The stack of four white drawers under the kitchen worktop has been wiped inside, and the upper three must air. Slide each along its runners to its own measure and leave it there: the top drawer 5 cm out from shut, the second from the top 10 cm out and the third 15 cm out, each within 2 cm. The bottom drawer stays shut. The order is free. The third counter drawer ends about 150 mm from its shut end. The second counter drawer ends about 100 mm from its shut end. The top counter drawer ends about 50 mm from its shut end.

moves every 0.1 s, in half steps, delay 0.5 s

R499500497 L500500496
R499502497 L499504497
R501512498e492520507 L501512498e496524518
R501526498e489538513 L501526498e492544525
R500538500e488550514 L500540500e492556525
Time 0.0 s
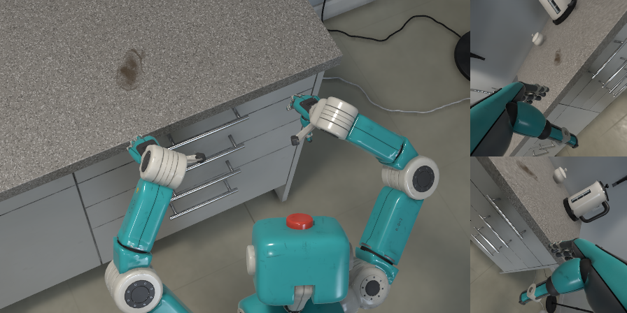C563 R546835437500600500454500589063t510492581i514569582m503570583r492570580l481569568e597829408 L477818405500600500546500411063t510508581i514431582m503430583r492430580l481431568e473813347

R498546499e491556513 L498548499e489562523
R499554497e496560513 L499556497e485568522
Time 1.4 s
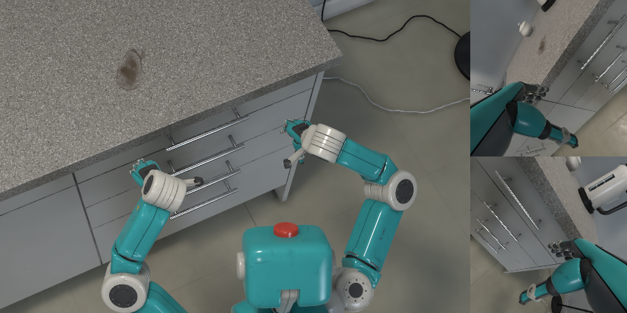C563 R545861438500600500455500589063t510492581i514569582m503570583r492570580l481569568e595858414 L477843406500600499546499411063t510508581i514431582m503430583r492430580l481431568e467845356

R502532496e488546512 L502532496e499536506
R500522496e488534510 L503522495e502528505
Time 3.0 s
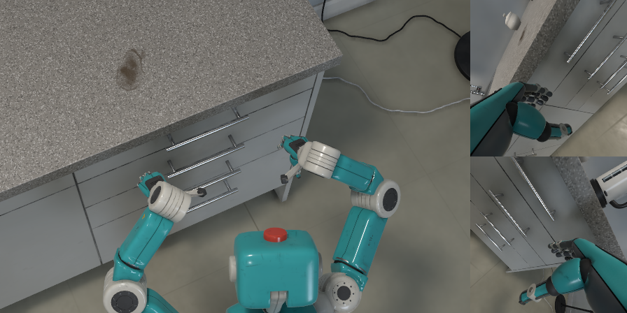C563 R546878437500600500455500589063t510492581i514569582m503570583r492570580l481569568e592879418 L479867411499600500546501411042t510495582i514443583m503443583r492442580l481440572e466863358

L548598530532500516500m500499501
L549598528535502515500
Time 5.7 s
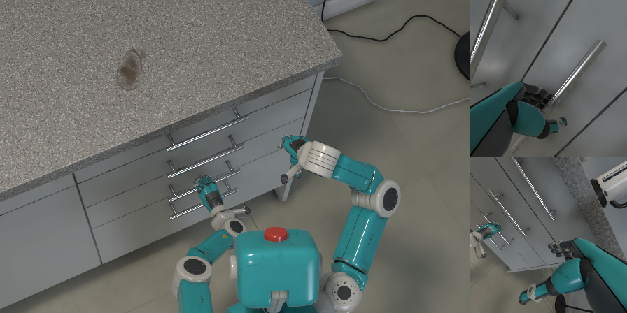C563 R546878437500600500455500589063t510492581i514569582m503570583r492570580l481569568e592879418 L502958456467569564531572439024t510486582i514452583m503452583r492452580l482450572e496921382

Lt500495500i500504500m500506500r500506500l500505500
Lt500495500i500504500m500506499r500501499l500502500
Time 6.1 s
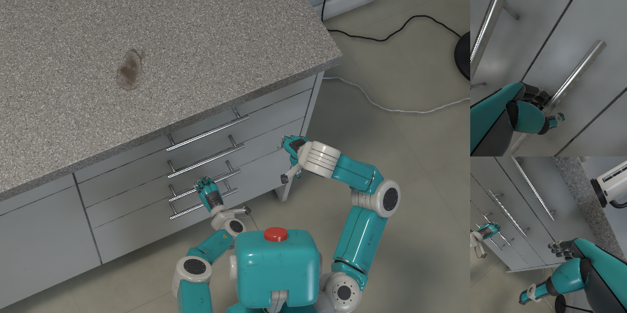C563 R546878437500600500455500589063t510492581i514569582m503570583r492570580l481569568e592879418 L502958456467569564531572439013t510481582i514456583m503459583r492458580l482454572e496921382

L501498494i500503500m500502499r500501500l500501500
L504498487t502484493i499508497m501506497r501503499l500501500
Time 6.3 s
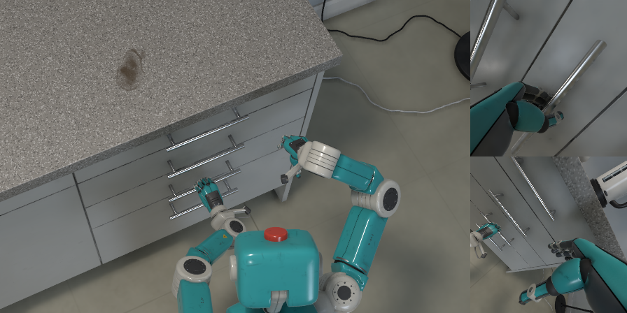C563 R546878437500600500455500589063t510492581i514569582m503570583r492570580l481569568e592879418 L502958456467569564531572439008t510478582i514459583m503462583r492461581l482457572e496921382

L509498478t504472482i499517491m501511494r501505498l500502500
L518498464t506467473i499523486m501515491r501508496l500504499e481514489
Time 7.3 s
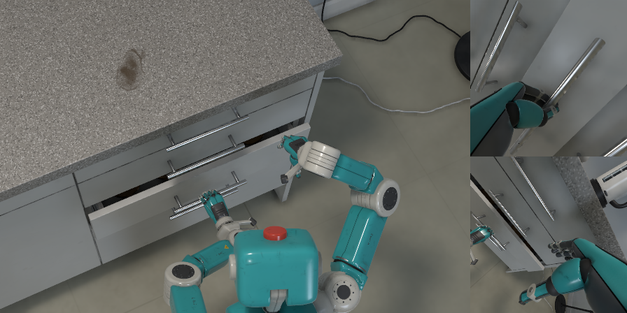C563 R546878437500600500455500589063t510492581i514569582m503570583r492570580l481569568e592879418 L506958449467569564531572438000t511469581i514464581m503468582r492463580l482457572e490924378

L521496457e505518485
L514496467e503518484
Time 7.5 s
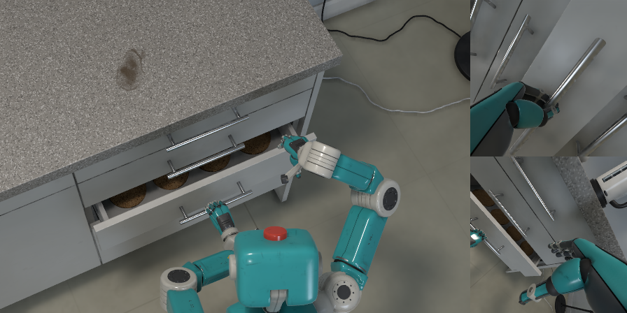C563 R546878437500600500455500589063t510492581i514569582m503570583r492570580l481569568e592879418 L510958440467569564531572438000t510470581i514465581m503469582r492464580l482458572e489926376

L510494476e503514486
Lm501509495l501505499
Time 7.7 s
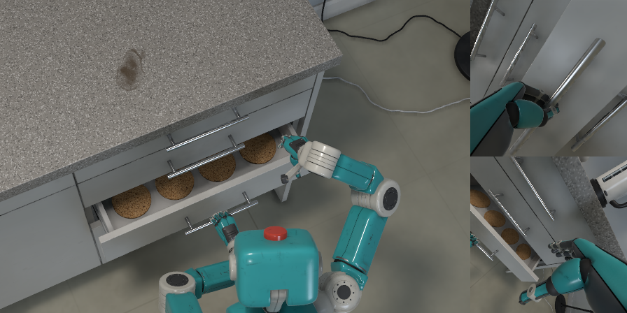C563 R546878437500600500455500589063t510492581i514569582m503570583r492570580l481569568e592879418 L514958434467569564531572438000t510470581i514465582m503469582r491464580l482458572e488928374

hold
hold
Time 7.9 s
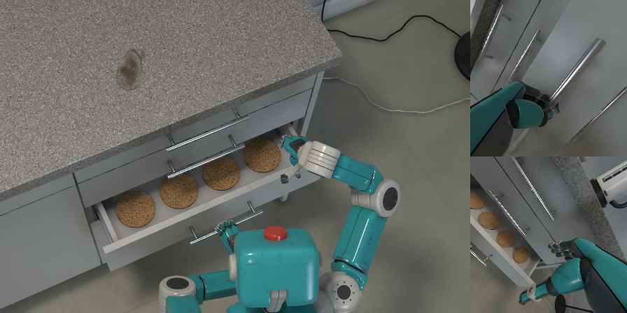C563 R546878437500600500455500589063t510492581i514569582m503570583r492570580l481569568e592879418 L517958428467569565531572438000t510470581i514465582m503469582r491464580l482458572e488930373

L500494496t504475483i499514493m501506496r501503499l501503499
L503494495t501491496i500505498m500502499r500501500l500501500e501506494
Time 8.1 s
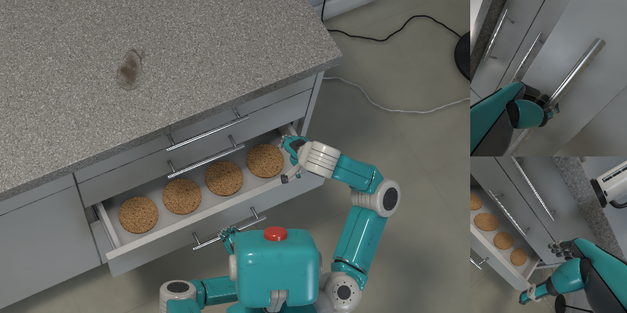C563 R546878437500600500455500589063t510492581i514569582m503570583r492570580l481569568e592879418 L518958425467569565531572438000t510470581i514465582m503469582r491464580l482458572e489932371

L503492495t500501500i500499500m500499500r500499500l500499500e502508492
L502490492t500503500i500497500m501497500r500497500l500497500e500508491
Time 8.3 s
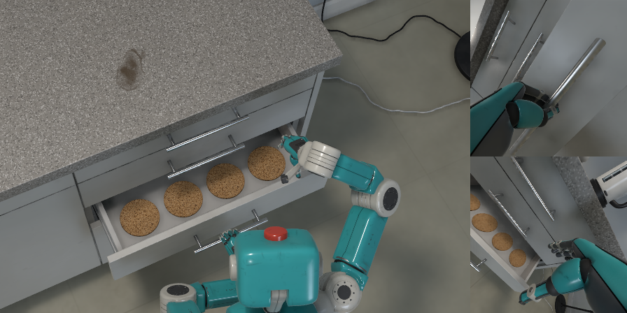C563 R546878437500600500455500589063t510492581i514569582m503570583r492570580l481569568e592879418 L519958424467569564531572438000t510470581i514465582m503469582r491464580l482458572e489933370

L504482487t500504500i500495500m500496500r500496500l499495500e499508488
L509468482t500515500i500483500m500484499r500487500l500489500e500510487
L508442484t500516499i500482499m501485498r500487499e498510486
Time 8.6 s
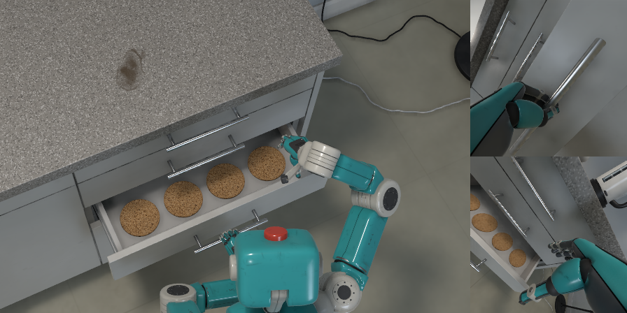C563 R546878437500600500455500589063t510492581i514569582m503570583r492570580l481569568e592879418 L519958423467569565531572438000t510470581i514465582m502469582r492464580l482458572e489933370

L504420493502500501500t500514499i500489500m502486498l500495500e499510488
L492408512505500503500t500505500i500499500m501495500r500497500e501504498
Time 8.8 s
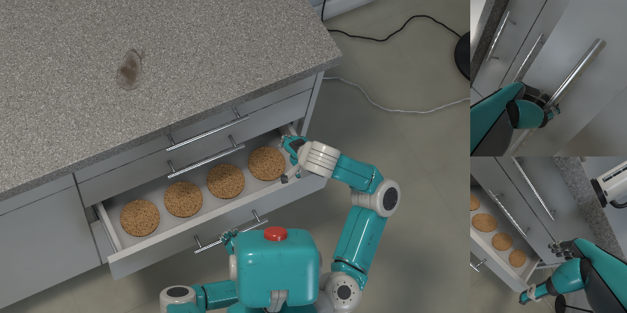C563 R546878437500600500455500589063t510492581i514569582m503570583r492570580l481569568e592879418 L519958423467569564531572438000t510472582i514464582m502468583r491463580l482458572e489934369

L481404529509500504500t500499501i500504501e497488516
L474406545511500505500e491470531
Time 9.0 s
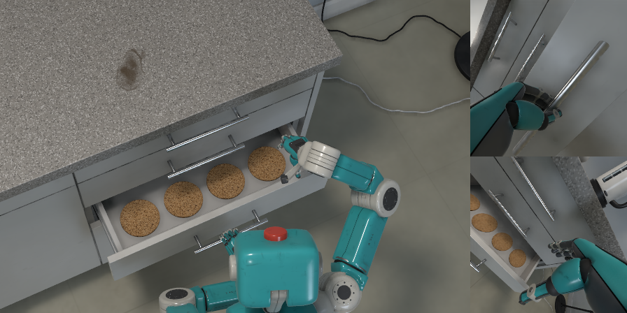C563 R546878437500600500454500589063t510492581i514569582m503570583r492570580l481569568e592879418 L520957422467569565531572439006t510477582i514460582m502462584r491459581l482455572e489935368

L470414557511500505500t500498500e486460538
L464426569511500505500m500501500e484454537
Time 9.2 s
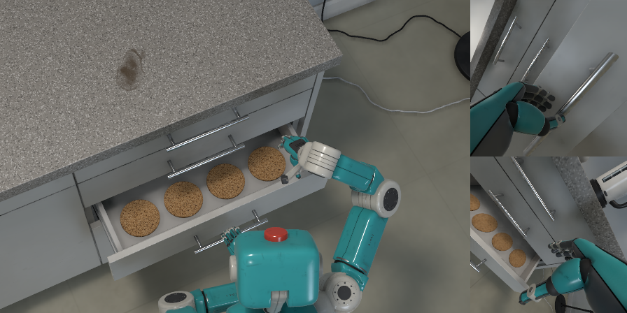C563 R546878437500600500454500589063t510492581i514569582m503570583r492570580l481569568e592879418 L521951421467569564531572438025t510486582i514449582m502453583r491451580l482448572e489936366

L460442576509500504500e483452534
L459464580507500504500e488458530
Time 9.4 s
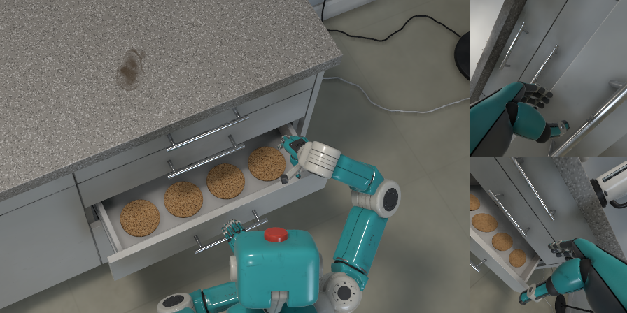C563 R546878437500600500455500589063t510492581i514569582m503570583r492570580l481569568e592879418 L521944421467568565531573439036t510492582i514445582m503447582r491447580l482447572e489937366

L457484579e496468522
L462500568e503478517
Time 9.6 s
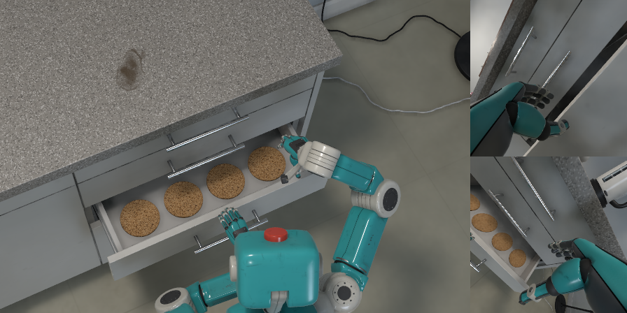C563 R546878437500600500454500589063t510492581i514569582m503570583r492570580l481569568e592879418 L517932426465565568530576442032t510490582i514448583m503448582r491448580l481447572e488934369

L470512552503500499500e507484512
L481514535
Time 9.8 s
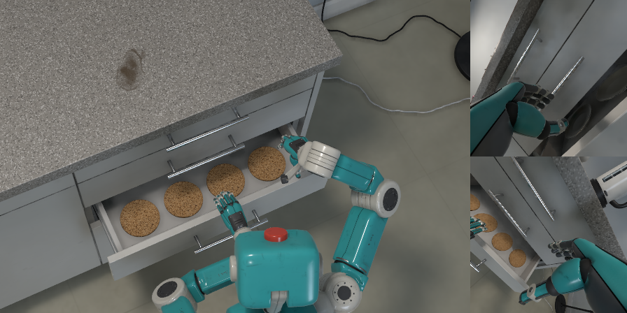C563 R546878437500600500455500589063t510492581i514569582m503570583r492570580l481569568e592879418 L515925432464563569528578444031t510490582i514449583m503448583r491448580l481447572e487929373

L488512521
L493506510
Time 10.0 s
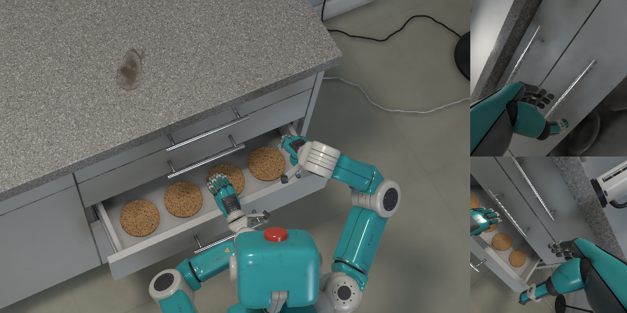C563 R546878437500600500455500589063t510492581i514569582m503570583r492570580l481569568e592879418 L510919443463559571527580447031t510490582i514449583m503449583r491448580l481447572e485924376

hold
hold
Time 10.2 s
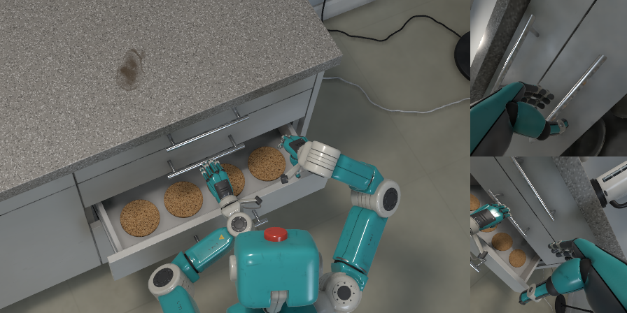C563 R546878437500600500455500589063t510492581i514569582m503570583r492570580l481569568e592879418 L505919450463559572527581447031t510490582i514449583m503449583r491448580l481447572e485922378

L500498496
Lt500495500i500506500m500505500r500505500l500504500
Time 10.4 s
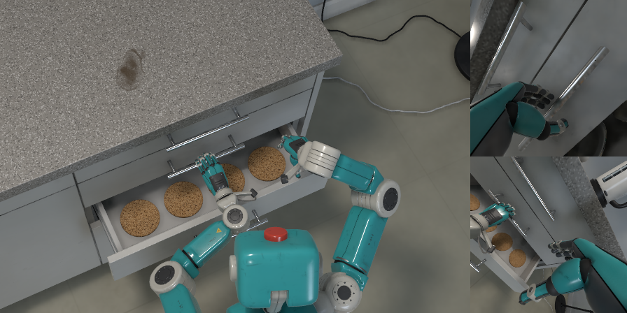C563 R546878437500600500455500589063t510492581i514569582m503570583r492570580l481569568e592879418 L503921455463559572527581448031t510490582i514449583m503449583r491448580l481447572e486921379

hold
Li500506500m500505500r500505500
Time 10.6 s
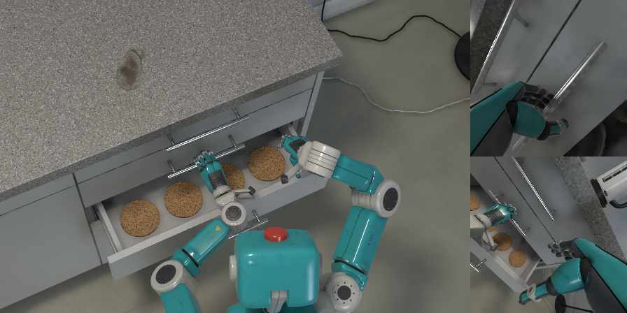C563 R546878437500600500455500589063t510492581i514569582m503570583r492570580l481569568e592879418 L502922456463558572527581448031t510490582i514449583m503449583r491448580l481447572e487921379

Lt500496500i500506500m500505500r500505500l500504500
Lt500496500i500506500m500505500r500505500l500504500
Lt500496500i500506500m500505500r500505500l500505500
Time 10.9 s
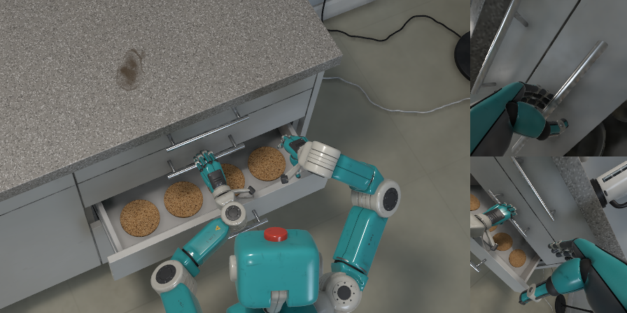C563 R546878437500600500455500589063t510492581i514569582m503570583r492570580l481569568e592879418 L502922456463558572527581448031t510490582i514449583m503449583r491448580l481447572e487921379

Lt500496500i500506500m500505500r500505500l500506500
Lt500496500i500507500m500505500r500505500l500506500
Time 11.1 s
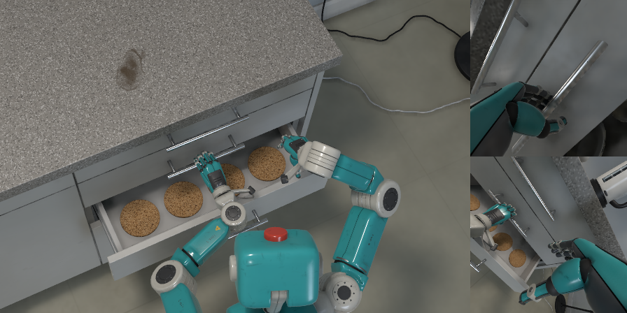C563 R546878437500600500455500589063t510492581i514569582m503570583r492570580l481569568e592879418 L502922456463558572527581448022t510486582i514454583m503453583r491452580l481451572e486921379

Lt500495500i500502499m500505500r500506500l500506500
Lt499495500i499501499m500505500r501501500l501501499
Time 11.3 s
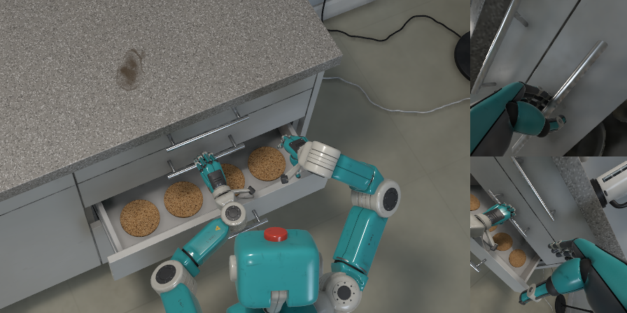C563 R546878437500600500455500589063t510492581i514569582m503570583r492570580l481569568e592879418 L502922456463558572527581448018t510484582i514457583m503456583r491455580l481452572e486921379

Lt499495500i499502498l501500499
Lt500495500i500502498m500500499
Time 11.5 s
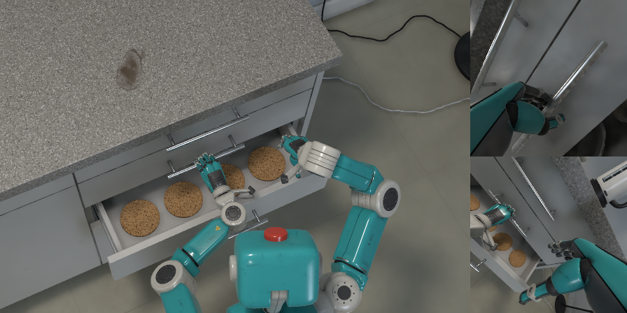C563 R546878437500600500455500589063t510492581i514569582m503570583r492570580l481569568e592879418 L502922456463558572527581448012t510482582i514460583m503459583r491458580l481455572e486921379

Lt500494500i500503498m500501499r500502499
L504500487t502485493i499516494m500506497r500504499
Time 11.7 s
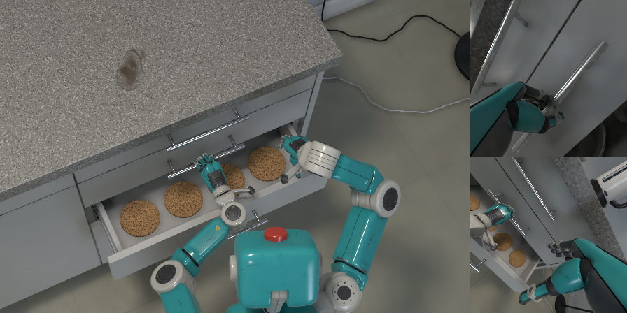C563 R546878437500600500455500589063t510492581i514569582m503570583r492570580l481569568e592879418 L502922456463558572527581448008t510479582i515461584m503461583r491460581l481458573e486921379

L510498476t504473483i498522491m500511495r500506498l500502500
L520498459t506468473i497528485m501515491r501509496l500504499
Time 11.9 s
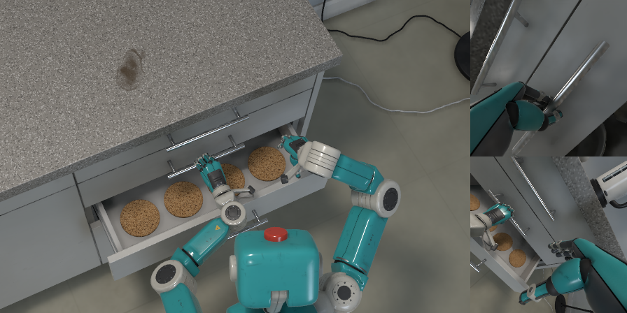C563 R546878437500600500455500589063t510492581i514569582m503570583r492570580l481569568e592879418 L502921456463558572527581448005t510476582i514460585m503463583r492461581l481459572e486921379

L528498443t505470476i496530484m502515491r501510496
L534496430t505471477l501505499
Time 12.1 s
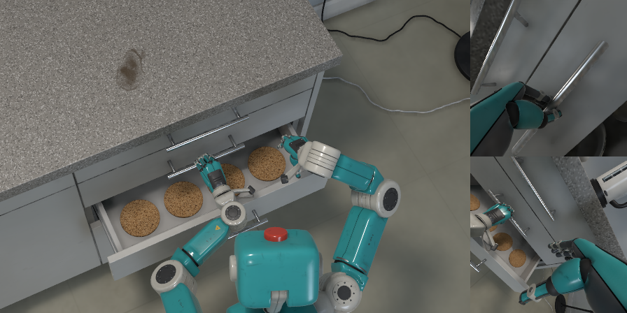C563 R546878437500600499455500589063t510492581i514569582m503570583r492570580l481569568e592879418 L502922456463558572527581448003t510475583i514461584m503463583r492460581l482458572e486921379

L534498430500500500500t506470476i497525486m502510495r501506498
L529500441t506468475m501507496l500502500e501514489
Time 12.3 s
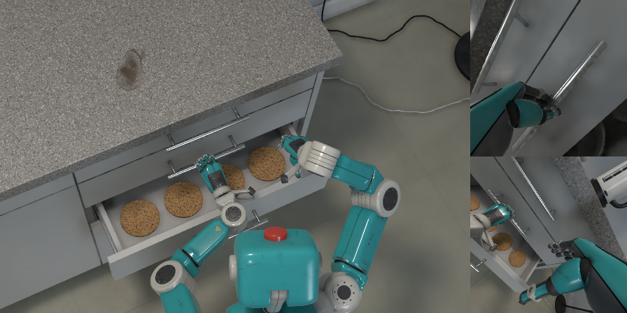C563 R546878438500600499455501589063t510492581i514569582m503570583r492570580l481569568e592879418 L503922456463559572527581448000t510472582i515461584m503463583r492460581l482457572e486921379

L524500452e501508494
L518498464
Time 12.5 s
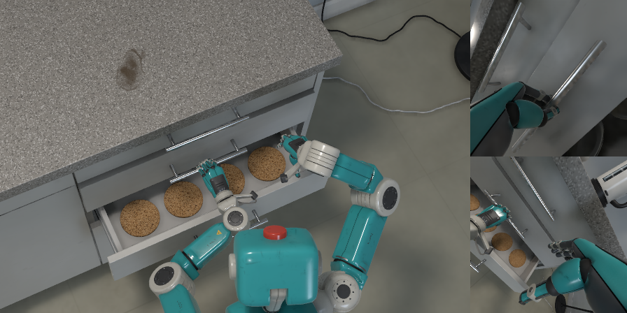C563 R546878438500600499455501589063t510492581i514569582m503570583r492570580l481569568e592879418 L505922452463559572527581448000t510471581i514462584m501465583r492461581l482457572e486922378

L512498475m500505497l500503499
L507498486
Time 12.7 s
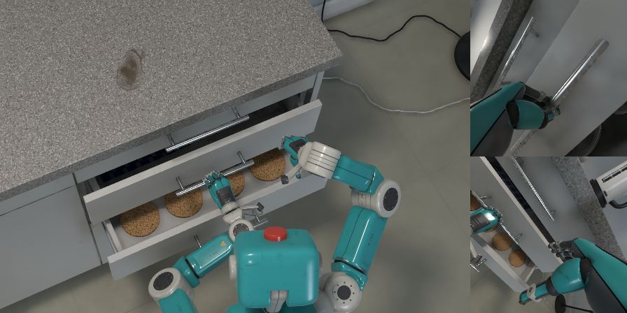C563 R546877437500600500455500589063t510492581i514569582m503570583r492570580l481569568e592879418 L508922444463558572527581448000t510472581i514465584m502468581r492464580l482460572e485925376

hold
hold
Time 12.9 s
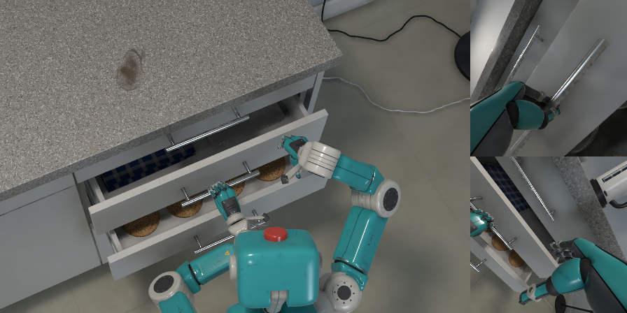C563 R546878437500600500455500589063t510492581i514569582m503570583r492570580l481569568e592879418 L511922439463559572527581448000t510472581i514465583m503469581r492465580l482460572e485927374

hold
Lt502482491i498513495m500503499r500502499l501502500
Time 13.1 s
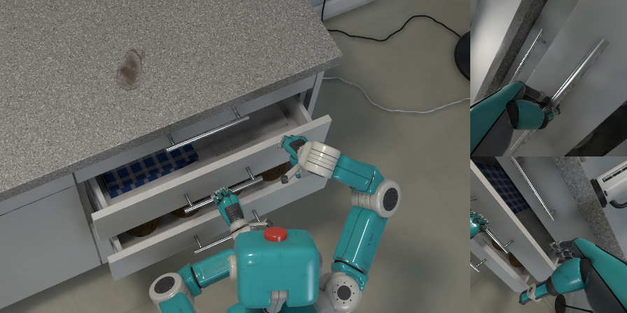C563 R546878437500600500455500589063t510492581i514569582m503570583r492570580l481569568e592879418 L513922435463559572527581448000t510472581i514465583m504468581r493465580l482459572e486927374

L500498496t501500500i500501500m500501500r500501500l501500500
L503496495t500502500i500498500m500498500r500498500l500498500
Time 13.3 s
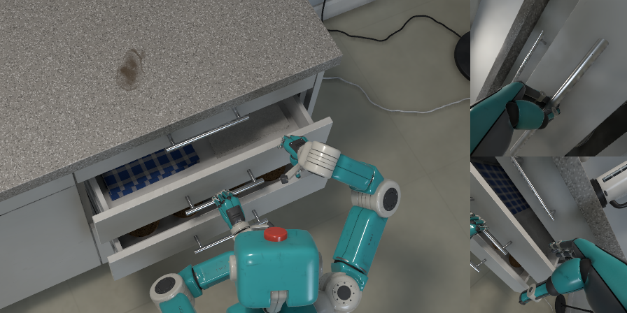C563 R546878437500600500455500589063t510492581i514569582m503570583r492570580l481569568e592879418 L513922435463559572527581448000t510472581i514465583m503468581r493465580l482460572e486928374

L504496493t500503500i498498500m500496500r500496500l499496500
L507486486t500509500i499492499m500489500r500492500l499490500
L508470479t500517500i499484498m500480500r500483500l499488501
L508442479502500501500t500518499i498484497m500483498r500485499l500492500
L503416488504500502500t500511499i499492498m501491499r500493500e506466528
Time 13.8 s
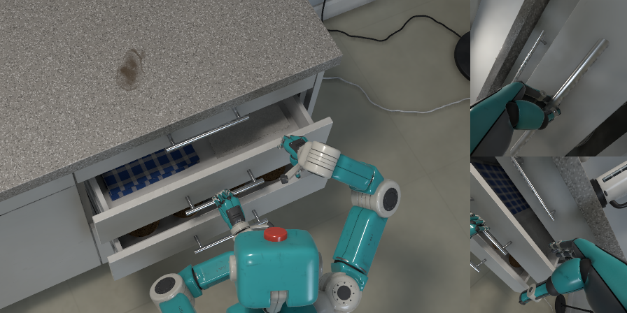C563 R546878437500600500455500589063t510492581i514569582m503570583r492570580l481569568e592879418 L513922434463559572527581448000t511474582i517463584m502468582r492464580l482460572e486928374

L496400505507500504500t500501500i499500500m501499500e503452535
L489394519509500504500t499496501i500503501e501444534
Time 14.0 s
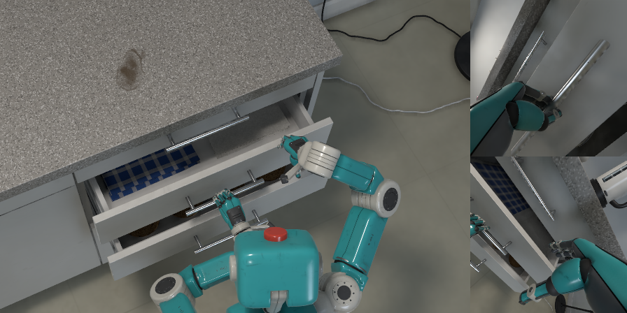C563 R546878437500600499455500589063t510492581i514569582m503570583r492570580l481569568e592879418 L514921434463559572527581448003t510476582i515461584m502466582r492462580l482458572e486928374

L481398535509500504500m500502501e499442529
L474406549509500504500
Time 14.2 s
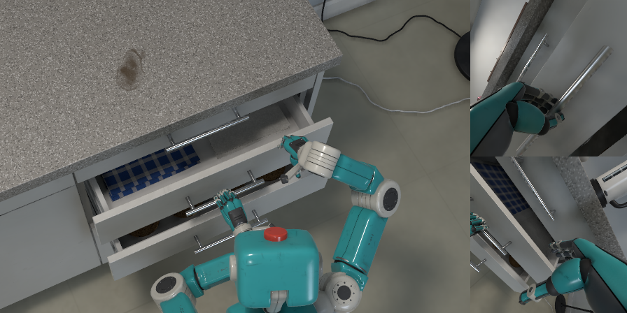C563 R546878437500600500455500589063t510492581i514569582m503570583r492570580l481569568e592879418 L515919432463559572527581448018t510484582i515455584m502456583r492455581l481450572e486928374

L465430563507500504500t500499500
L460456572505500503500
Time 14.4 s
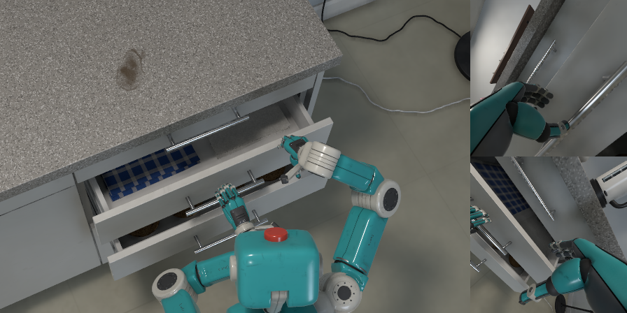C563 R546878437500600500455500589063t510492581i514569582m503570583r492570580l481569568e592879418 L515910431463558573526582449037t510493581i514446582m502447582r492446580l482447572e487924377

L463486566e495474506
L470504557e489474504
